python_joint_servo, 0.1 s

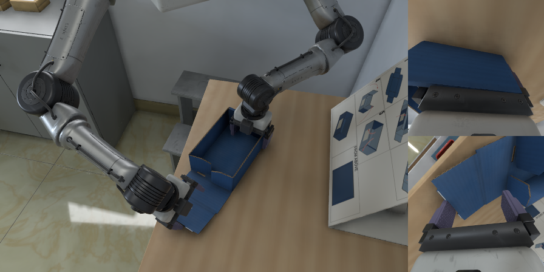R joints 40 46 -54 82 85 -75 -4, 515 -289 46, -8 44 -89, -42 80 43, 94. L joints 49 15 -86 100 50 -89 25, 382 -17 24, 0 1 -100, 85 52 0, 94. Torso joints 426. Camera 869 -386 733, -59 26 -76, 44 90 -4
right.servo_j([0.698, 0.810, -0.948, 1.436, 1.486, -1.306, -0.073])
right.gripper.move(0.094)
left.servo_j([0.857, 0.266, -1.510, 1.738, 0.874, -1.560, 0.437])
left.gripper.move(0.094)
torso.move(0.426)

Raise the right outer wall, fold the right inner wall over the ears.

right.servo_j([0.711, 0.823, -0.931, 1.477, 1.543, -1.355, -0.084])
left.servo_j([0.845, 0.270, -1.520, 1.726, 0.860, -1.538, 0.428])
torso.move(0.425)
